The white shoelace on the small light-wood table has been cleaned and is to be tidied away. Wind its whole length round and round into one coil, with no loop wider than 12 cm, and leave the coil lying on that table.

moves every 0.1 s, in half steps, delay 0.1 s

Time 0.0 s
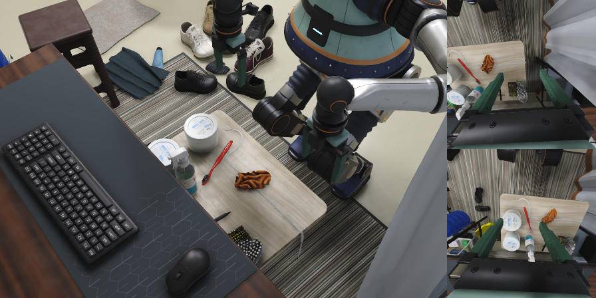C553 R494724473499600500564500423080e477661543 L544729402501600500564500423080e614679414

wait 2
L498502499500498500500
L496504501500492500500
L493506502498488499500
L491508503498482499500
L488512505498476499500
L486514504500472500500
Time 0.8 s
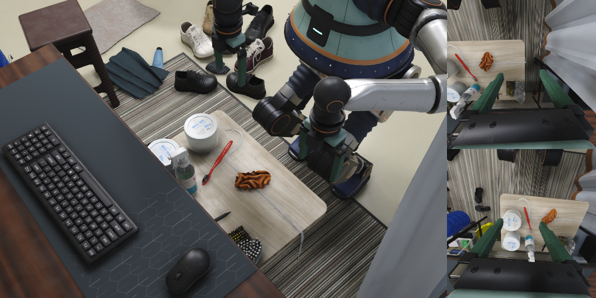C553 R494724473499600500564500423080e477661543 L542730403501600499570499429080e612679414

L482516505498466499500
L479518506498462499500
L477522508498458501500
L477524508498454501500e480514498
L476526512498450501500e480520498
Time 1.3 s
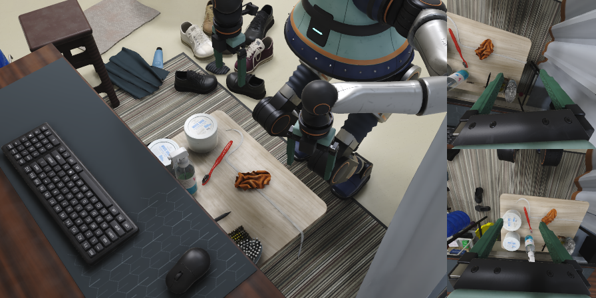C553 R494724473499600500564500423080e477661543 L538734404502600498587498451080e608680413

L473528513498446501500
L470530516497444503500
L470532516497442503500
L470532518497440503500
L469534520499440504500
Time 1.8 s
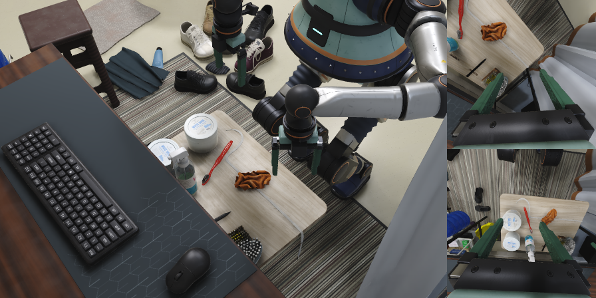C553 R494724473499600500564500423080e477661543 L530742408502600496600499504080e601684413

L468534522498438506500
L470534524498438506500e474524503
L471534527499438504500
L471536527501438504500
L471536527500440506500
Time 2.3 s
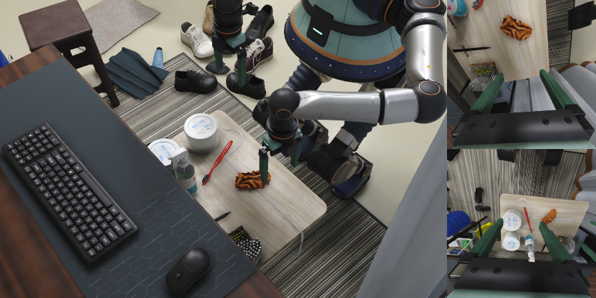C553 R494724473499600500564500423080e477661543 L522752415501600495581502558080e593689414

L473534527500442506500
L474532530500444506500
L475530528502446507500
L477528529503450505500
L479526527503452505500
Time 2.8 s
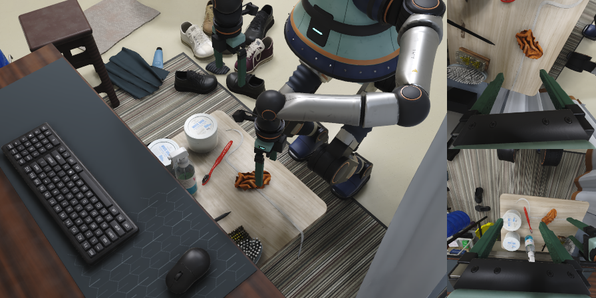C553 R494724473499600500564500423080e477661543 L515761422498600495540505591080e587693416

L482524526503456505500
L484522525503460505500e490522505
L485520523503466503500
L488518519503470503500
L491514516501474502500
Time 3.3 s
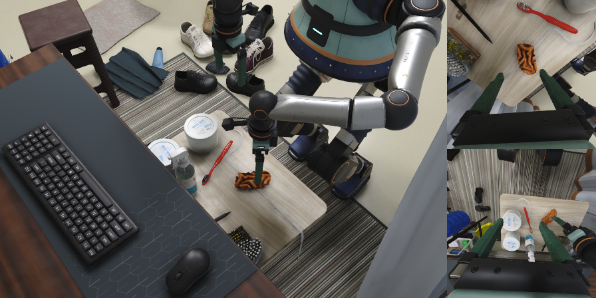C553 R494724473499600500564500423080e477661543 L510767429496600497502503600080e582698418

L492510514501480502500
L493508510502486501500
L496504505502492501500
hold
hold
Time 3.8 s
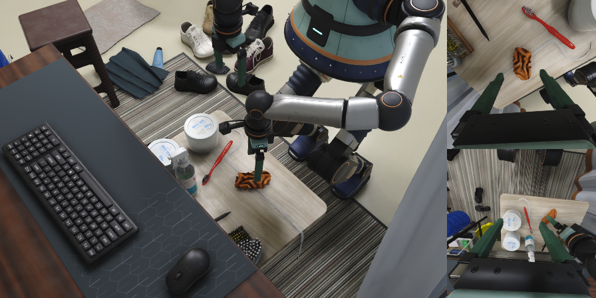C553 R494724473499600500564500423080e477661543 L508770433496600498485501599080e580700419

hold
L500504500500500500497
L499520502498500501500
L497538503498500501497
L494550505499500502500
L497554503499500504500
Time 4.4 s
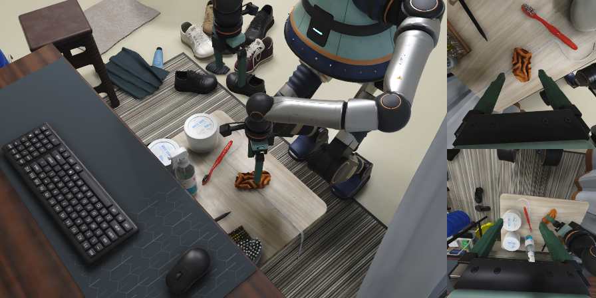C553 R494724473499600500564500423080e477661543 L508774433495600497484502599074e580702419

L498548501
L498538499
L500528500
L500522500
hold
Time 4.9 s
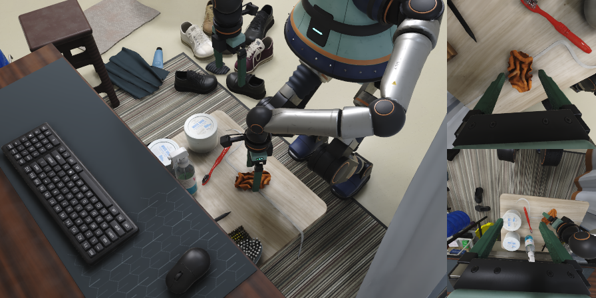C553 R494724473499600500564500423080e477661543 L507786434493600497484502599074e580708421

L500504500
hold
L502500501500500500460
L500500500500500500460
L500500500500500500460
L500500500500500500460
